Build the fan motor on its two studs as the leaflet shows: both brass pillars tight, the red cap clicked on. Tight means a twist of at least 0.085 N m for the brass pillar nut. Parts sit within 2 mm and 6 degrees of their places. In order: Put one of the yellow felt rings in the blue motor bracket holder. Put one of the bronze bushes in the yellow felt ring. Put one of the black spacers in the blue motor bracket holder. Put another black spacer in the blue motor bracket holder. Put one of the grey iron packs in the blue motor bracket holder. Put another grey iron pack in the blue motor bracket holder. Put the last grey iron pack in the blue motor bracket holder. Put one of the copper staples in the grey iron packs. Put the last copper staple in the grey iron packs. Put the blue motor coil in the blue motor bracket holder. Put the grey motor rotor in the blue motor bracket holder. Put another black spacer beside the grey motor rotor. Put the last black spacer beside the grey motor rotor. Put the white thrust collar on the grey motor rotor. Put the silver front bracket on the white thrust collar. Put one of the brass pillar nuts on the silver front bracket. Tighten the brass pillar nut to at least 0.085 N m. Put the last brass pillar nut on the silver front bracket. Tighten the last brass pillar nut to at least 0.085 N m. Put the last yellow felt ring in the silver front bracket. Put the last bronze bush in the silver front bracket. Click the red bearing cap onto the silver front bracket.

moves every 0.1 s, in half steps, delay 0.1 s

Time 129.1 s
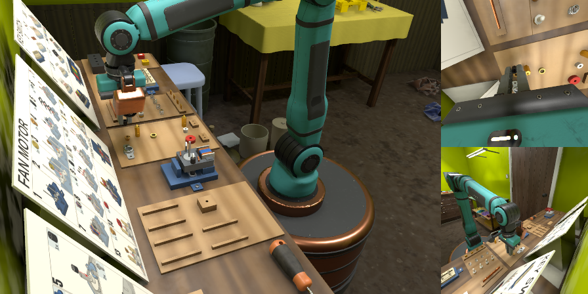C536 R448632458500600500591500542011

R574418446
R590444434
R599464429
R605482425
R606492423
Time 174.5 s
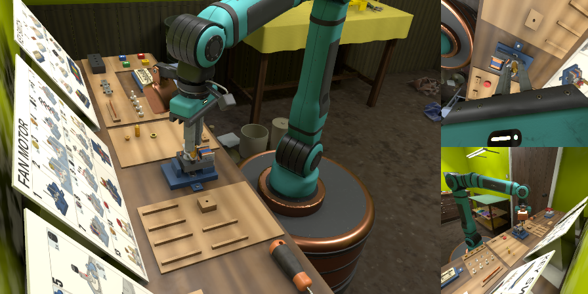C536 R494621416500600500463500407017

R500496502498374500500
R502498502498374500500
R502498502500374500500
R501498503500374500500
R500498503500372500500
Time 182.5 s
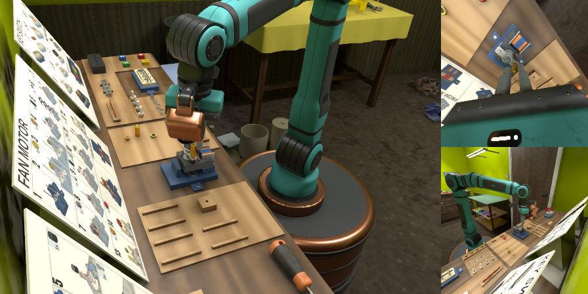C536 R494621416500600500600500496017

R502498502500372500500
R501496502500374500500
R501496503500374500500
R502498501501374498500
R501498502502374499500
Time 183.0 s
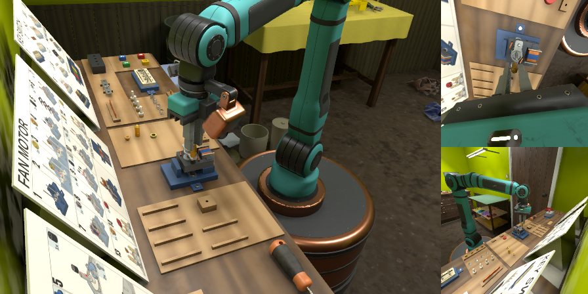C536 R494621417499600500557501582017

R500498500499374498500
R501498502500374500500
R500498502500380500500
R502498502500418500500
R501498502500460500500
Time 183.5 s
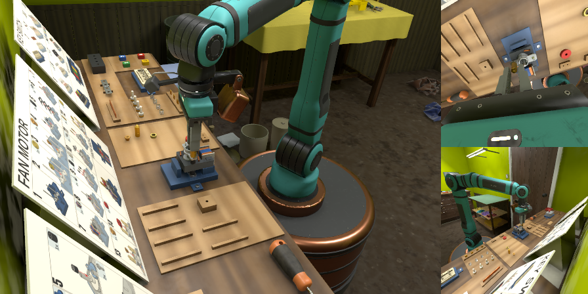C536 R494621417500600500464500593017

hold
hold
hold
R500498500500500500483
hold
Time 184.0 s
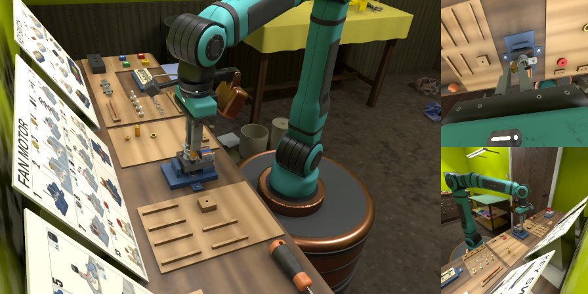C536 R494621417500600500455500589015

hold
hold
R501498503500524500500
R501498503500566500500
R501498503500602500500
R499498502500618500500
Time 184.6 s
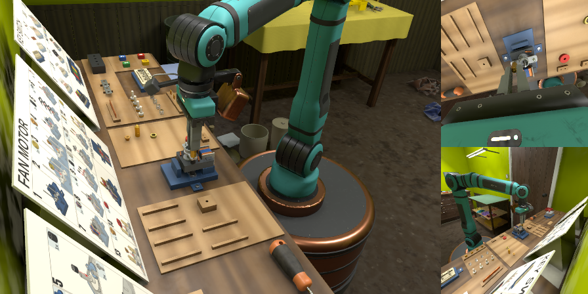C536 R495621416500600500469500595011

R500498502500622500500
R500498502500622500500
R501498502500622500500
R499498503500622500500
R500498503500622500500
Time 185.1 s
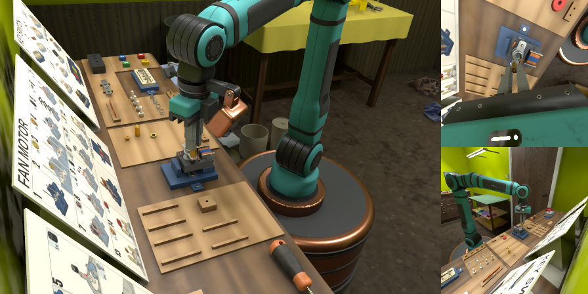C536 R495621416500600500560500580011

R500498503499622501500
R501498503499622502500
R499498502499622502500
R500498502500622500500
R500498502500624500500
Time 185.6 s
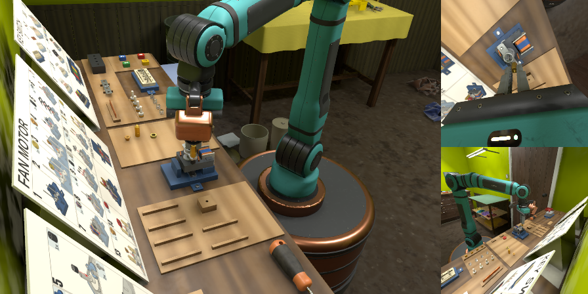C536 R495621416500600500600500495011

R500498502500624502500
R499498503501622502500
R500498503501622502500
R500498503500622500500
R501498503500622500500
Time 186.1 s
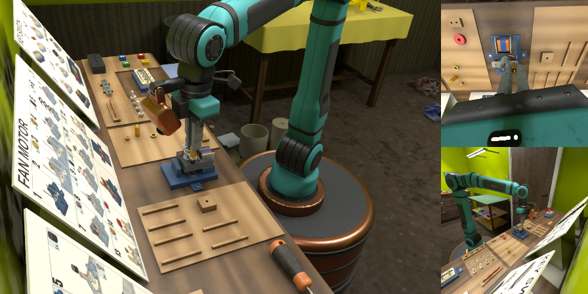C536 R495621416500600500552500415011

R501498503500622500500
R500498502502622500500
R500498502502622500500
R500498502500624500500
R499498503500624500500
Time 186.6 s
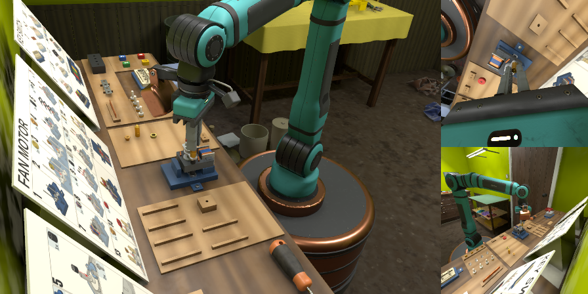C536 R494621416500600500459500409011

R500498503500622500500
R500498503500620500500
R501498503500612500500
R501498503500598500500
R500496502500572500500
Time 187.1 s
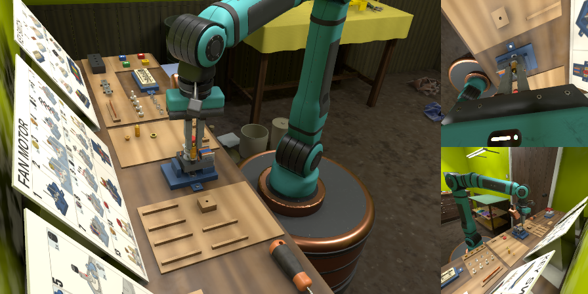C536 R495621416500600500402500480011

R500496502500540500500
hold
hold
R500496502500502500500
hold
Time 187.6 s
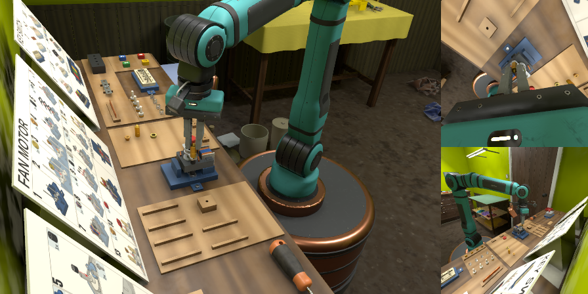C536 R495621416500600500401500512011

hold
R500496502500516500500
R500496502500530500500
R500496502500536500500
R500498502500532500500
R501498502500522500500
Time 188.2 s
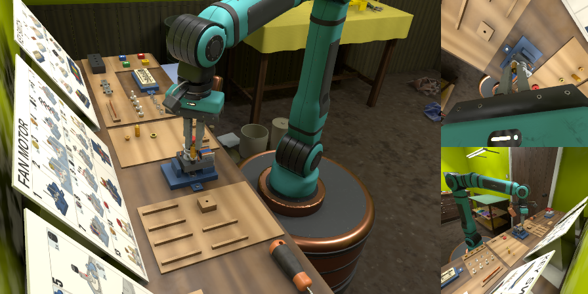C536 R495621417500600500403500526012

hold
hold
hold
R499498503498500501514
R499498503498500501504
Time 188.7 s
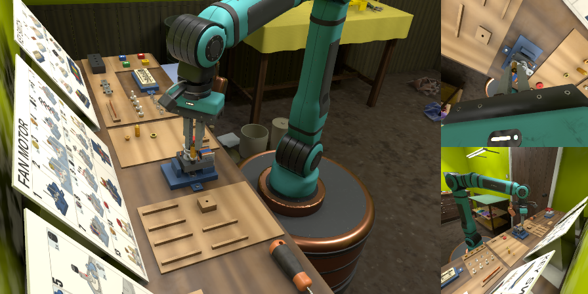C536 R495621417500600500406500534012

hold
hold
R503494501
R503484501
R499472503500496500500
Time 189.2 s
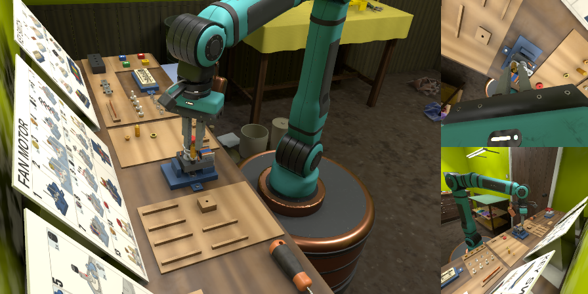C536 R494621417500600500406500534016

R493470509500482500500
R483472519500466500500
R471482533500448500500
R460490544500432500504
R456498550500420500500
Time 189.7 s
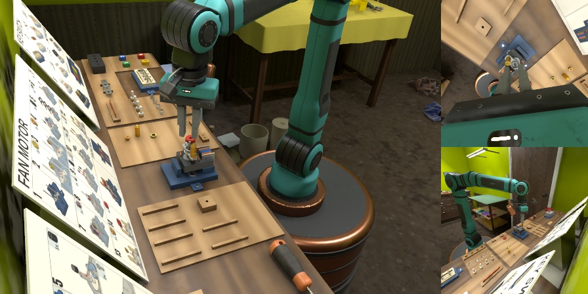C536 R491616420500600500401500511017

R455498550500414502500
R456498549500412502500
R457498548502412502500
R457498546502412501500
R457498545500412500500
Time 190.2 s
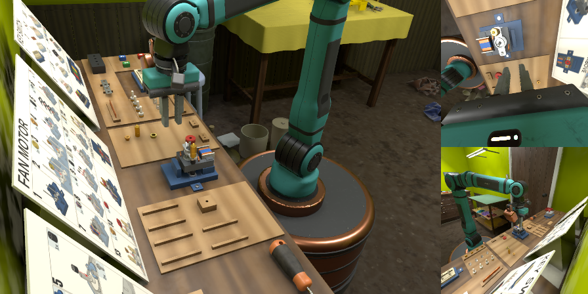C536 R480616431500600500416500446020

R459498545500412500500
R459498544499412501500
R461498542500412503500
R462498542501412502500
R461500543501412502500
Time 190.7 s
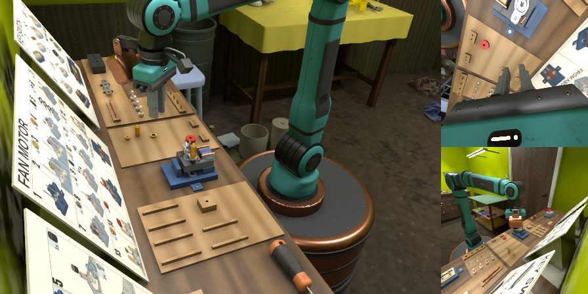C536 R470616441500600500471500404020

R459502542500412500500
R460506544500412500500
R460512544500412500500
R461522541500412502500
R464532538499412502500
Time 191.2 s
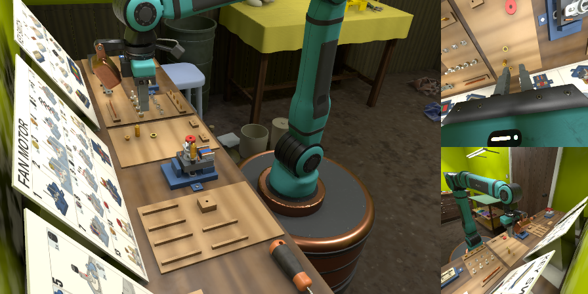C536 R461618450501600500539500408020

R470546532499412502500
R478556528500416500500
R486558517500428500500
R493552511500446500500
R500532504501468502500
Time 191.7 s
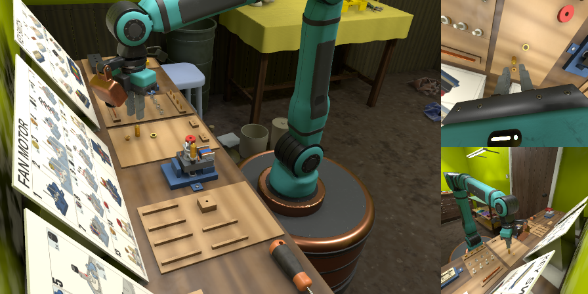C536 R455630456500600500587499450020

R501512502
hold
hold
R503506501500498500500
R503512503500494500500
R503518503500492500500
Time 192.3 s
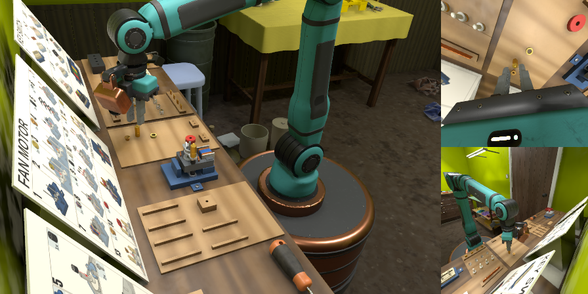C536 R455633457500600500591500459020

R503516501500494500500
R503514501500496500500
R503512501
R503508501
R503504501500500500480
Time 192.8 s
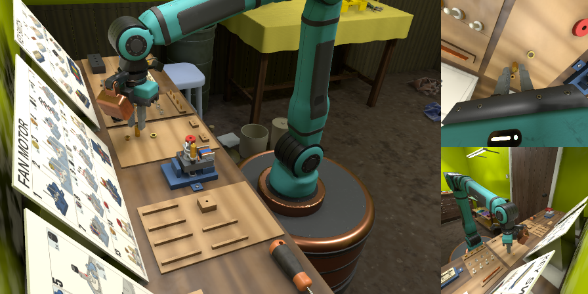C536 R455637457500600500593500463020

hold
hold
hold
R500496500500498500500
R502480499500486500500
R504460499498470501500
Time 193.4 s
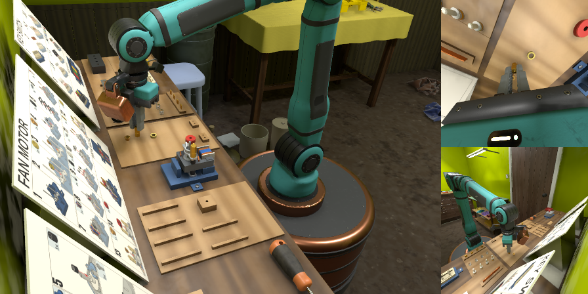C536 R455638457500600500593500463011

R511438494498448501500
R515428489500432500500
R524430481500420500500
R532440475500416500500
R539450468500414500500
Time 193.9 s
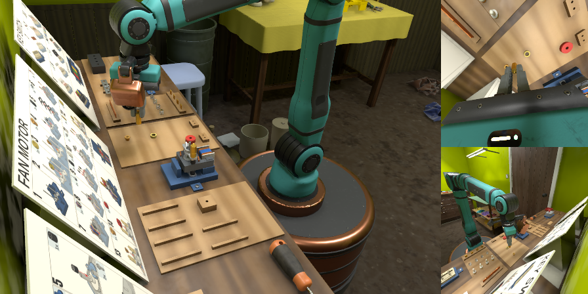C536 R457625455500600500600500504011

R543460465500416498500
R546472462501416498500
R548480461500416500500
R551488459500414500500
R550492458500416500500
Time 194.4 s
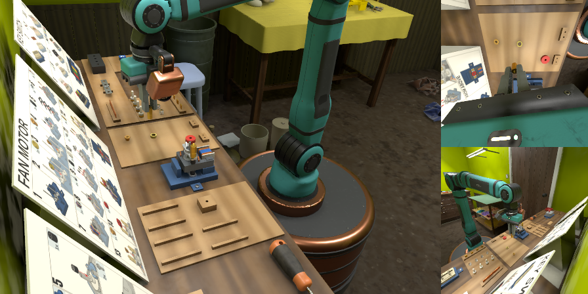C536 R467617447500600500575500566011

R550496457499416498500
R551496457499416498500
R554496456500414500500
R557496454500416500500
R559498451500418500500
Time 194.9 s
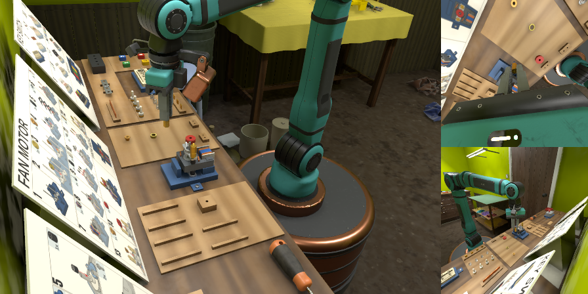C536 R478617437500600500517500599011

R554500454500426498500
R544506464500442498500
R529510478498462500500
R516508490498480499500
hold
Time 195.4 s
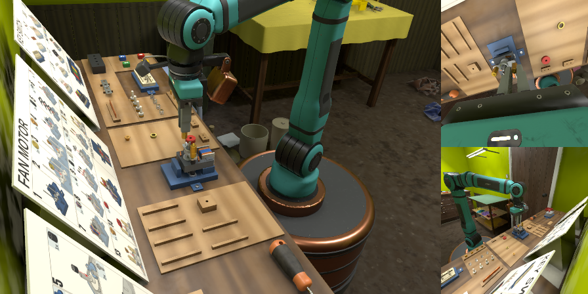C536 R489618427500600500465500594011

hold
hold
R499502502
R499504502
R501508503
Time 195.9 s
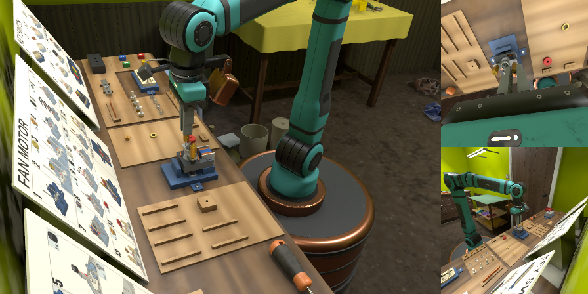C536 R490619427500600500462500592011

R502506501
R502508501
R502506501500508500500
R501504503500544500500
R501500503500588500500
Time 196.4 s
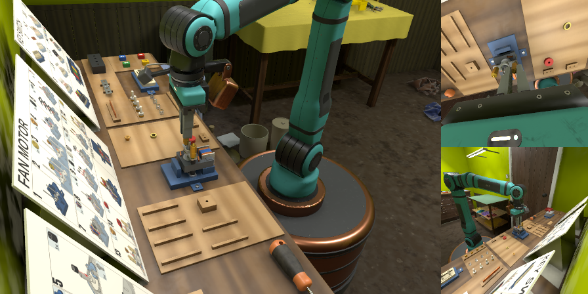C536 R490621427500600500465500594011

R501498503500616500500
R500498502500626500500
R500498502500626500500
R501498502500626500500
R501498502500626500500
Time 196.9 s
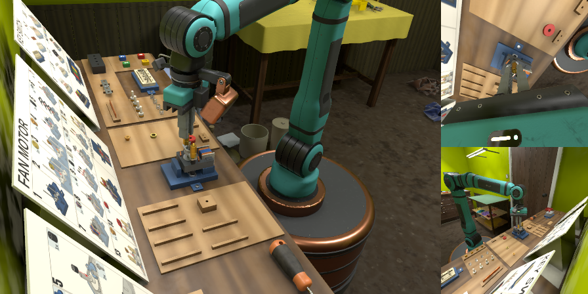C536 R490621427500600500553500585011

R500498503500626500500
R500498503500626500500
R501498503500626500500
R499498502499628502500
R500498502500628502500
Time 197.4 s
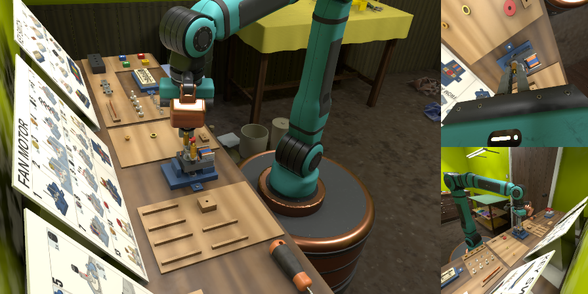C536 R490621427501600500600499501011

R500498502500626502500
R501498502501626502500
R499498503500626500500
R500498503500626500500
R499498502502626501500
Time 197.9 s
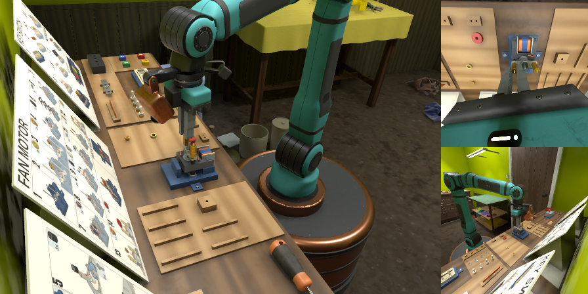C536 R490621427500600499554499416011

R499498502502628501500
R499498502502628501500
R500498502500626500500
R500498502500626500500
R499498503500626500500
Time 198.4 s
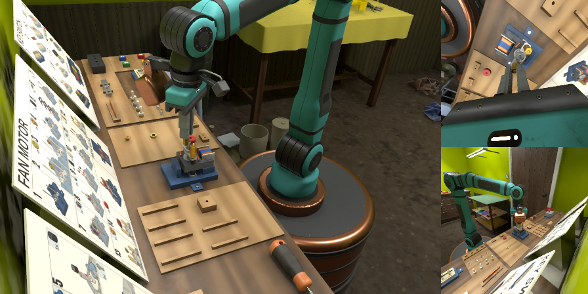C536 R490621427500600499458500409011

R499498503500626500500
R500498503500626500500
R500498503500628500500
R499498502500620500500
R499498504500582500500
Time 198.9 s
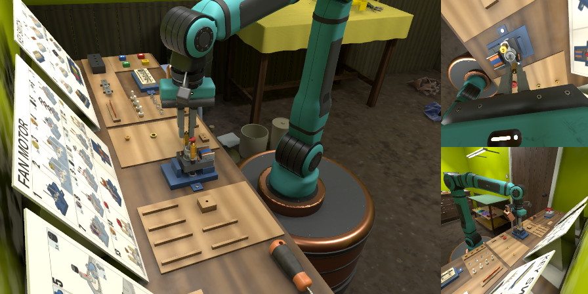C536 R490621427500600499401500487011

R500498504500540500500
hold
hold
hold
R501498504502498500514
R501498504502498500506
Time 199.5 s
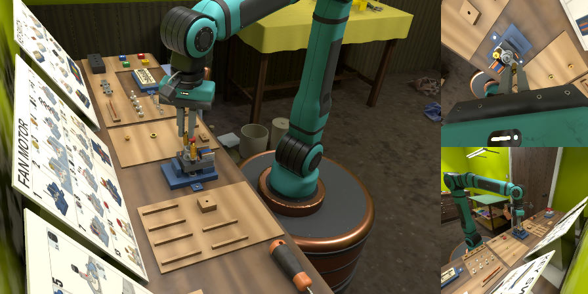C536 R490621427500600499401500514011

hold
hold
R500498500500492500500
R500498500500456500500
R500498502500414500500
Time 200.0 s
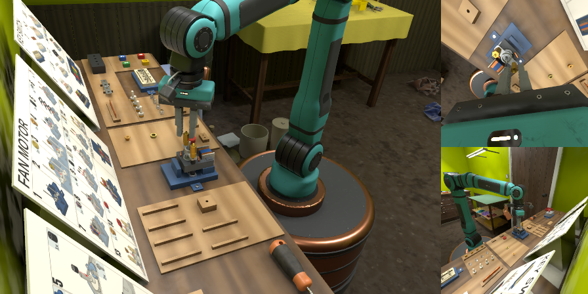C536 R489621427500600500401500512017

R502498502500384500500
R502498502500374500500
R502498501500372500500
R502498501500374500500
R502498501500374500500
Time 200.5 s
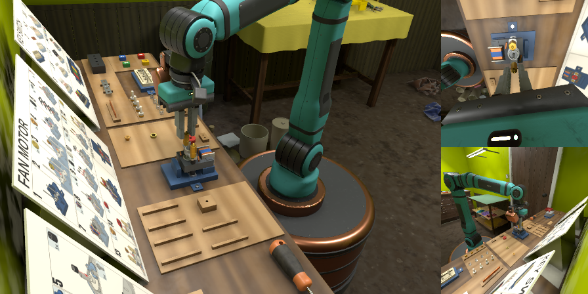C536 R489621427500600500424500435017

R501498502500374500500
R501498502498372501500
R501496502498374501500
R502496502500374500500
R502498502500374500500
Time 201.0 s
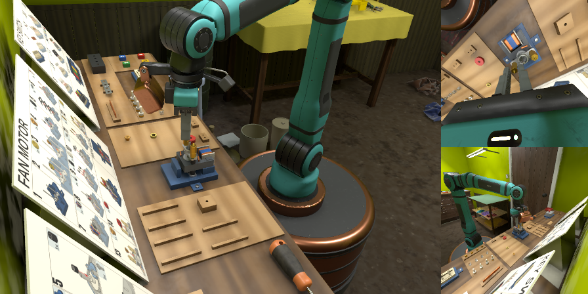C536 R489621427500600500515500401017

R501498503500372500500
R501498503500374500500
R501496501500374500500
R501498502500374500500
R501498502499374498500
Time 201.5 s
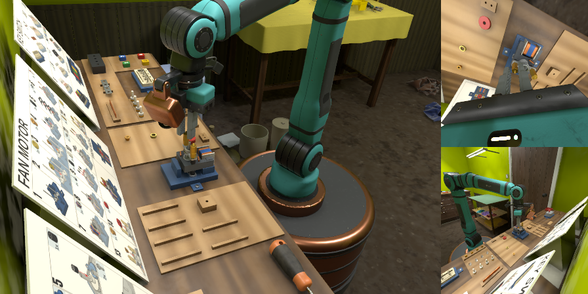C536 R490621427499600500591501459017

R500498502500374498500
R500498502500374500500
R502498500500372500500
R502498501500372500500
R502498501500374500500
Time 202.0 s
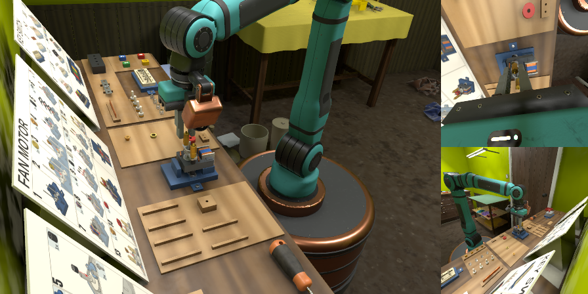C536 R489621427500600500583500555017

R500498503500374500500
R501496502500374500500
R501496502500374500500
R502498502500380500500
R502498502500418500500
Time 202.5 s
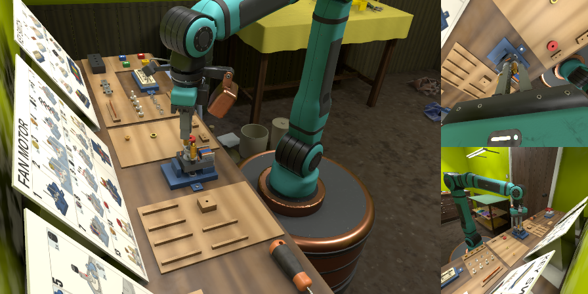C536 R489621427500600499498501600017

R502498502502460500500
hold
hold
hold
R502498501500500500483
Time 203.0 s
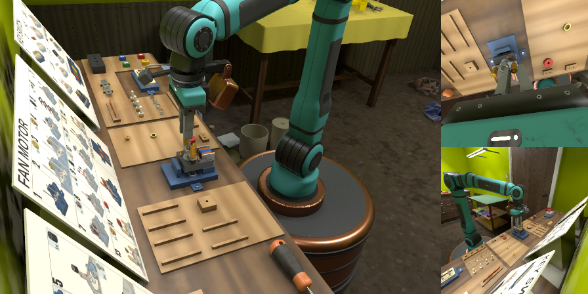C536 R490621427500600500462500592017

hold
hold
hold
R499498502500508500500
R499498502500546500500
R499498502500588500500
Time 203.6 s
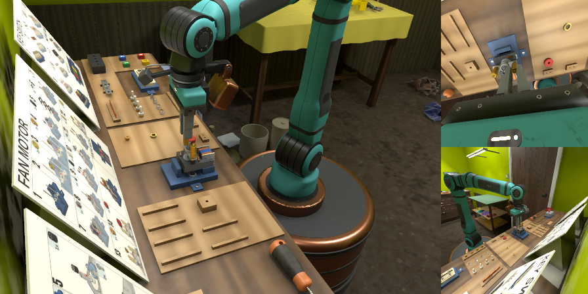C536 R490621427500600500463500593011

R499498502500616500500
R500498502500626500500
R500498502500628500500
R500498502499628502500
R499498503499628503500
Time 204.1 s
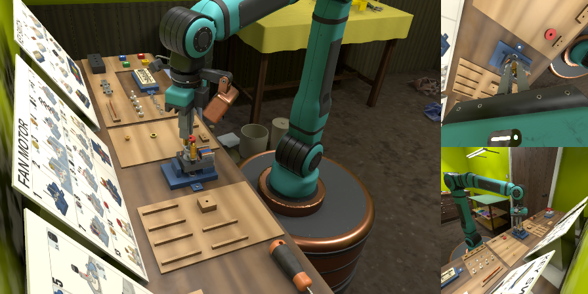C536 R490621427501600500544500590011

R500498503498628501500
R500498503500626500500
R501498503500626500500
R499498502500626500500
R500498502500628502500
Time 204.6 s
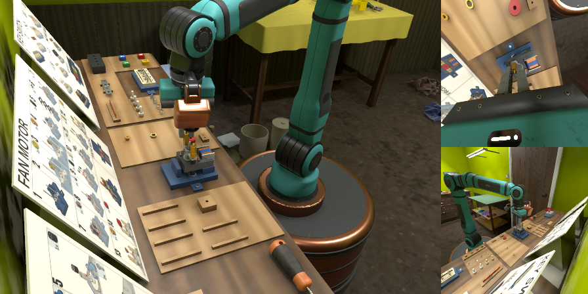C536 R490621427500600500599500511011

R500498502500628502500
R501498502501626502500
R499498503501626502500
R500498503501626502500
R500498503500626500500
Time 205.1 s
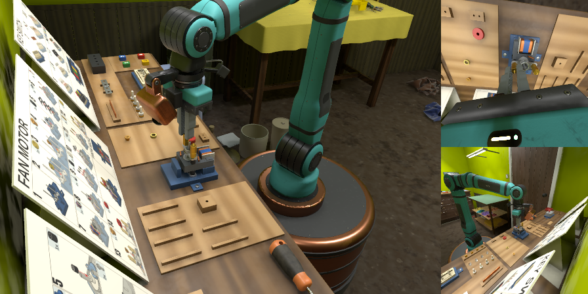C536 R490621427500600500562500422011

R499498502500626500500
R499498502500628500500
R500498502502628500500
R500498502502626500500
R499498503500626500500
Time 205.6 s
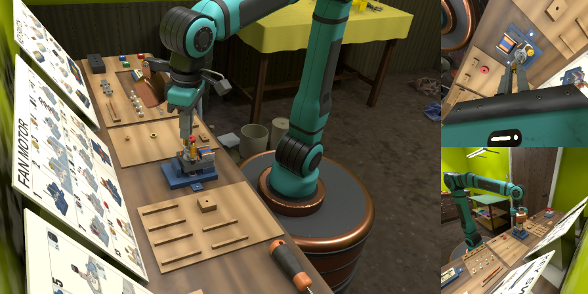C536 R490621427500600499467499406011

R499498503500626500500
R500498503500626500500
R500498503502626501500
R501498503502620501500
R500498502500582500500
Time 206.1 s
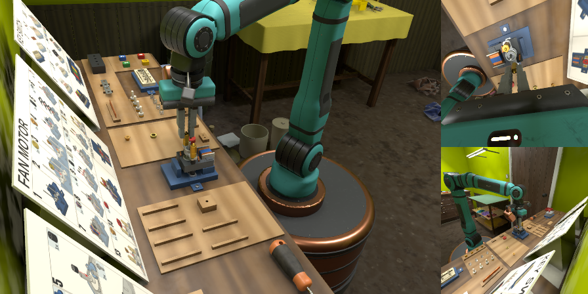C536 R490621427500600499403500477011

R500498502500540500500
hold
hold
hold
R500498502500498500515
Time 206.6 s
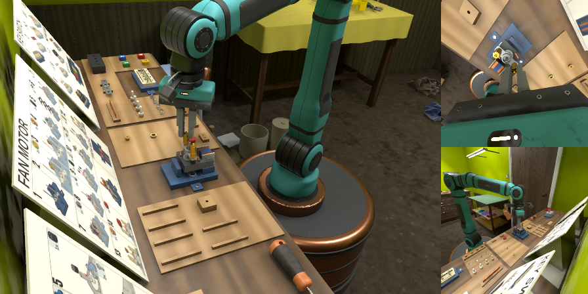C536 R490621427500600500401500514011

R500498502500498500506
hold
R500498502500500500500
R500498502500492500500
R502498502500456500500
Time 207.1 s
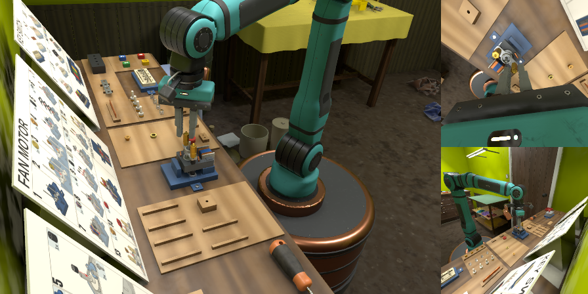C536 R489621427500600500401500513017

R502496502500414500500
R502496502500384500500
R502498502500374500500
R501498503500374500500
R501498503500374500500
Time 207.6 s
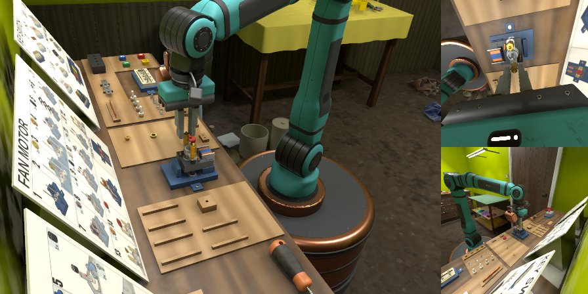C536 R490621427500600500418500443017

R502498501500374500500
R501498502498372501500
R501498502498372501500
R501496502500374500500
R500498502500374500500
